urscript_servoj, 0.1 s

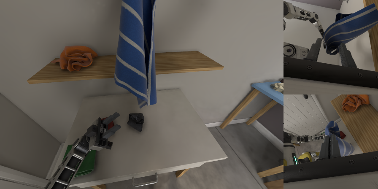R joints 138 36 -89 69 -34 86 -18, 419 -85 1466, 15 73 -66, 95 -28 -10, 2. L joints 0 15 -18 91 145 -76 73, 356 50 1028, 6 -79 61, 100 8 1, 44. Torso joints 474. Base. Head -9 41. Camera 123 -13 1355, 74 -11 -66, -15 -99 0
servoj([2.4056, 0.6213, -1.5605, 1.2015, -0.5970, 1.4994, -0.3202]) # right
rq_move(250) # right
servoj([0.0018, 0.2653, -0.3115, 1.5847, 2.5346, -1.3195, 1.2726]) # left
rq_move(152) # left
set_torso([0.474])
set_base([0.000, 0.000, 0.0000])
set_head([-0.1516, 0.7195])

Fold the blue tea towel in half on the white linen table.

servoj([2.4055, 0.6213, -1.5603, 1.2014, -0.5968, 1.4993, -0.3211]) # right
rq_move(255) # right
set_head([-0.1539, 0.7195])
